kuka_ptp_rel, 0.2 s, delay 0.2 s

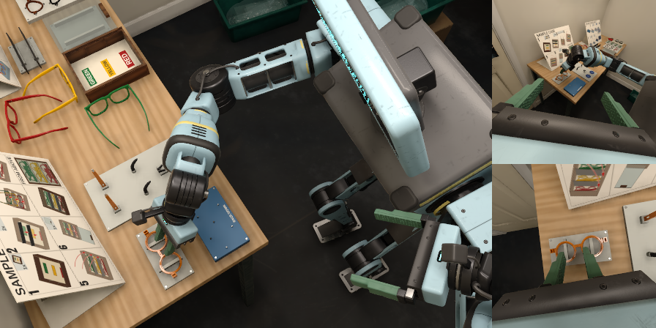R joints 111 16 -68 83 -124 89 49, 651 -47 86, 43 9 -90, 19 -98 -1, 33. L joints 109 54 0 137 108 -93 32, 337 213 399, 59 -68 -42, -77 -63 -6, 110. Torso joints 319. Base. Camera 592 323 1122, -17 -41 -90, -90 43 -2

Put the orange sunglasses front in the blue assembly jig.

R: PTP_REL {A1 -1.36, A2 -0.08, A3 -0.70, A4 -1.44, A5 -1.01, A6 -2.10, A7 -0.74}
L: PTP_REL {A1 0.09, A2 -0.01, A3 -0.06, A4 0.02, A5 0.01, A6 0.00, A7 0.06}
